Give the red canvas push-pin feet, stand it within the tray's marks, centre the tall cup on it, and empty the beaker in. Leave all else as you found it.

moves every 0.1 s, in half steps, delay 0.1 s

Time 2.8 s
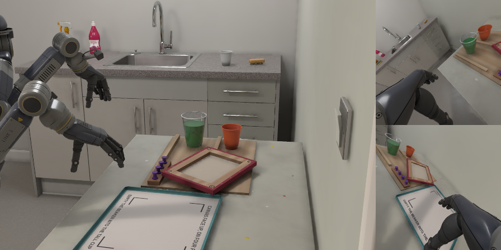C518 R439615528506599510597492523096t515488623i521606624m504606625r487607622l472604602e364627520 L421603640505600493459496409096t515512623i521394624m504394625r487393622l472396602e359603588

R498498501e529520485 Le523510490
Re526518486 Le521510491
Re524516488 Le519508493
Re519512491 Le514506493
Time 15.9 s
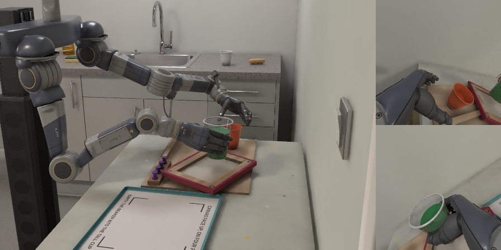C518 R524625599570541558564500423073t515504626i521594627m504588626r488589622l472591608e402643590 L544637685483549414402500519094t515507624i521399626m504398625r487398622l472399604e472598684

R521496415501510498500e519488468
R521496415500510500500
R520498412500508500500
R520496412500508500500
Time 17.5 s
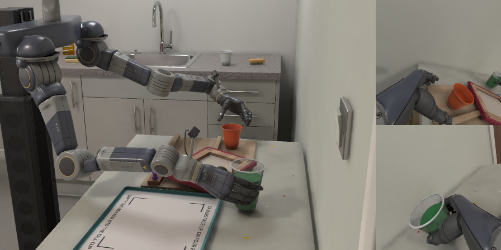C518 R539639544580541544548499412073t515504626i521594627m504588626r488589622l472591608e413634573 L544637685483549414402500519094t515507624i521399626m504398625r487398622l472399604e472598684

R498506501
hold
R498498501
hold
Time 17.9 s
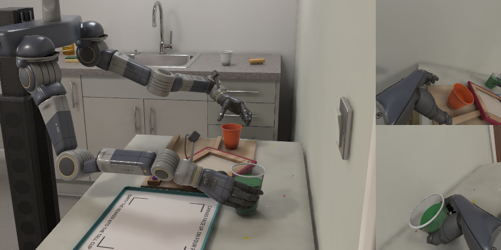C518 R539642543580541544548499412073t515504626i521594627m504588626r488589622l472591608e413634573 L544637685483549414402500519094t515507624i521399626m504398625r487398622l472399604e472598684

hold
hold
hold
R497496503
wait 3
R499498502t501506500i500499500m500496499 L496502493
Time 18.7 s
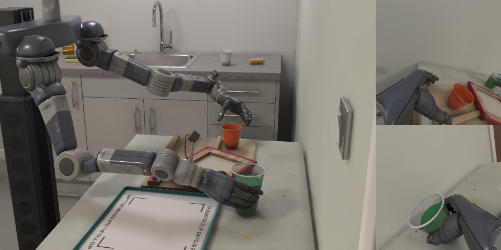C518 R539642543580541544548499412073t515504626i521594627m504588626r488589622l472591608e412634573 L544637685483549414402500519094t515507624i521399626m504398625r487398622l472399604e472598684

Rt500501500i500499500m500499500 L494506484
Rt500499500i500502500m500502500r500502500l500502500 L491512471501500498500
Rt500497500i500503499m500503500r500503500l500503499 L489518458
R496498501t500497500i500504499m500504500r500505500l500504499 L488520453
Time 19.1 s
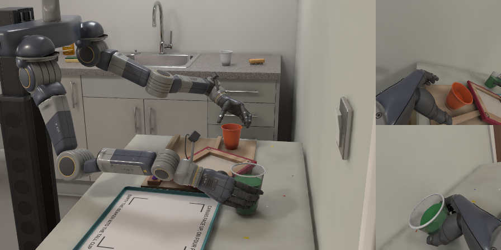C518 R539642544580541544548499412077t514501625i521597627m504590626r488589622l472592608e413634573 L543639680484549415402500519094t515507624i521399626m504398625r487398622l472399604e470599679

R492498498t501494500i500503499m500509500r500509500l500507497 L488518453
R483496493t501493499i501508498m500511500r500511500l500509496 L489512456
R472494488500498500500t502492498i501510497e482502491 L489510458
R459492483t501496499e473506491 L490506462
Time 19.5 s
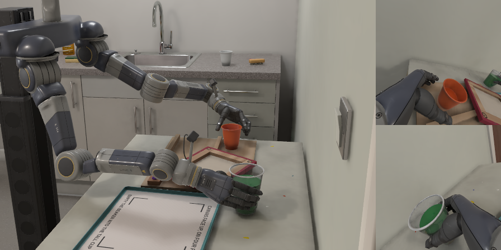C518 R537641542580541544548499413091t515494625i521600626m503600626r488600622l472600605e410635572 L541643669484549415402500519094t515507624i521399626m504398625r487398622l472399604e465601672

R452488477t500499500i500502499 L492502467
R451478474i500497501 L495500474
R449468474 L495500482
R447452473 L496498491
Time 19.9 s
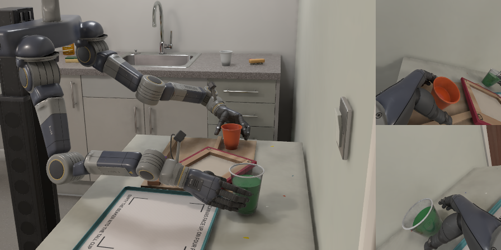C518 R526638537580541544549499413096t515491624i521604625m503602625r488602622l472602603e404637572 L539644662484549415402500519094t515507624i521399626m504398625r487398622l472399604e463602668

R447440473 L497498495
R449438474
R454442477
R467456485
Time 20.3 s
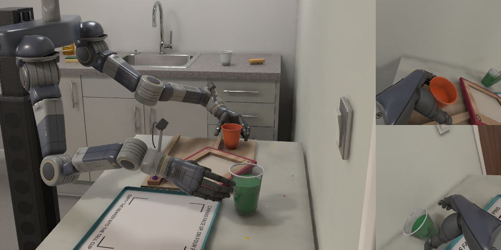C518 R516627531580541544549499413096t515491624i521603625m503602625r488602622l472602603e401637571 L539643661484549415402500519094t515507624i521399626m504398625r487398622l472399604e462602667

R478472490
R489484495
hold
hold
